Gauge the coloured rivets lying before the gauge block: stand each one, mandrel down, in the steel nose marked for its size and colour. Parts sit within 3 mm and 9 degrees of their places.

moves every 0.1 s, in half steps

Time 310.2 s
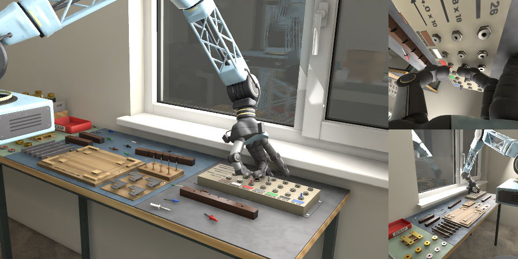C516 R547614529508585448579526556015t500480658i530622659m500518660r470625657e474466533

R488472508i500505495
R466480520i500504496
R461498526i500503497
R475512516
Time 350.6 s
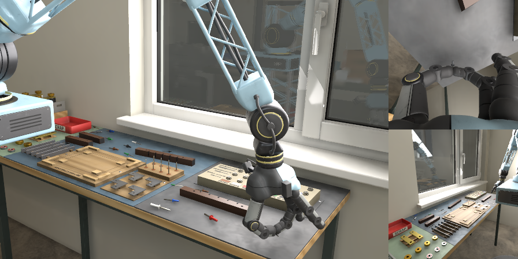C516 R551620459515599504590484542000t500488657i530595676m500507660r470606671e474457455

hold
hold
R500510502
R498520502
R498524502
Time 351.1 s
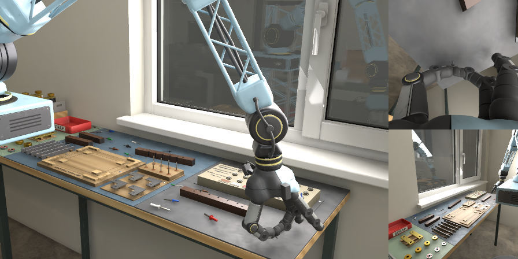C516 R551623459515599504589484542000t500488657i530595676m500507660r470606671e475459456

R500514500
R500506500
hold
hold
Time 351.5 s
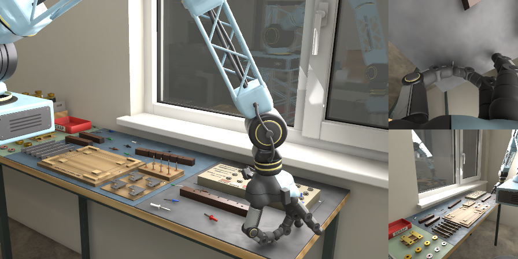C516 R551625459516599504589484542000t500488657i530595676m500507660r470606671e476460456

hold
R500500500t500503498i500503499m500494496r500503498
R500502500t500498499i500513493m500501498r500505496
Rt500494501i500521488m500508500r500511492
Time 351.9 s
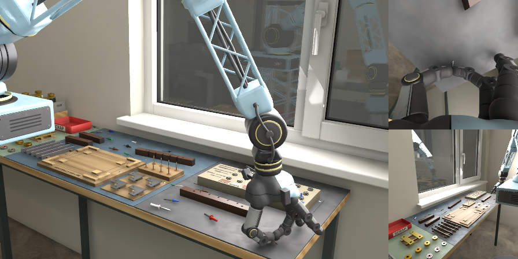C516 R551625459516599504589484542000t500487657i530603672m500508659r470608670e476460456

Rt500492501i500517490m500511500r500511492
Rt500494501i500516489
R500498500i500511491m500505501r500505496
R500490500r500505495
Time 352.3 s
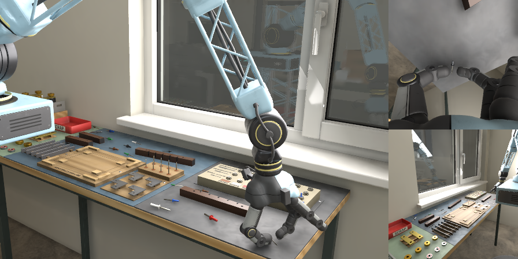C516 R551625459516599504589484542013t500481658i530622659m500518660r470618663e476460456

R500480500r500505496
R500466500r500505496
R500458500r500508493e480472496
R500468500r500504496e485480495
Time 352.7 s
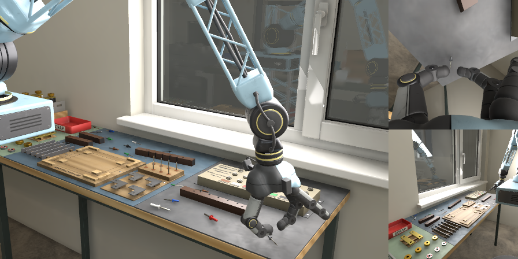C516 R551618459516599504589484542014t500480658i530625657m500518660r470624658e473456456

Rr500502498e494492497
hold
hold
hold
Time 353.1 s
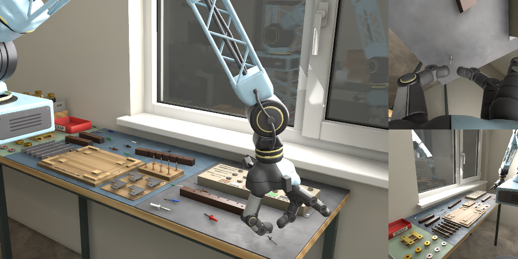C516 R551617459516599504589484542014t500480658i530625657m500518660r470625657e473455455

R497496508501502508500
R495494515501502518500
R496498520500502520500
R497506516501502518500
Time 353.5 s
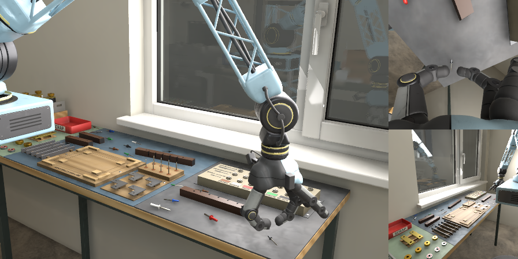C516 R550617461507600504591492541014t500480658i530625657m500518660r470625657e474457457

R496506509502502513500
hold
hold
hold
hold
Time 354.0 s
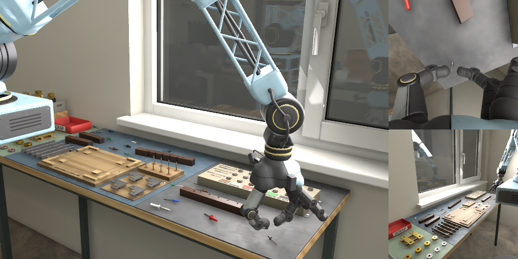C516 R550618463501600505592497540014t500480658i530625657m500518660r470625657e476459457

R498524498
R498544498
R498546498500498500500
R500526498
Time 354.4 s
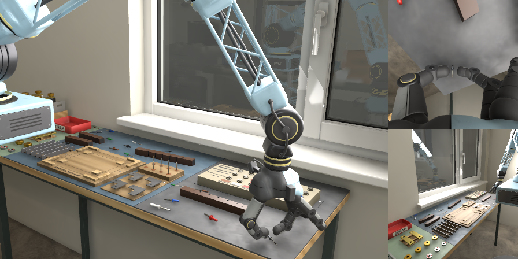C516 R550624462501600505591497541014t500480658i530625657m500518660r470625657e479463457

R500514500
R500512500
hold
hold
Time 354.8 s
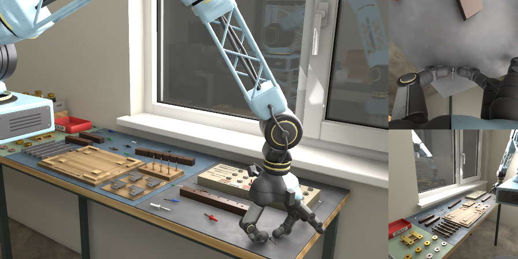C516 R549626462501600505591497541014t500480657i530625657m500518660r470625657e479464457

R502504500t500503501m500497500
Rt500504501m500495500
R502502500
Rt500503500m500495500
Rt500503500m500495500
